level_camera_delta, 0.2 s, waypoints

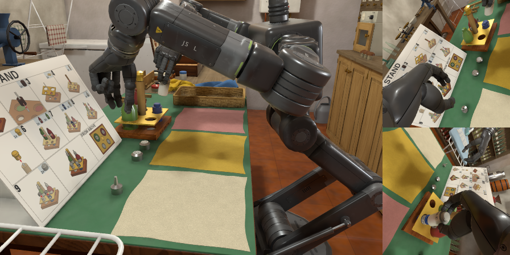R -88 214 1019, -35 93 8, -23 -1 -97, 26, tips 15 25 124, 25 67 126, 6 66 125, -10 43 56, -22 42 51. L -153 193 642, 0 100 0, 66 0 -75, 36, tips 15 -21 124, 23 -72 126, 6 -72 125, -10 -40 66, -21 -39 60. Base. Camera 385, 0 36 93, 100 0 0

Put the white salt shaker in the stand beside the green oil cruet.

R497507464499497500485t502517495i498490497m500495498r500499500l501499501 Lt500500500i500500500m500499500r500500500l501500499
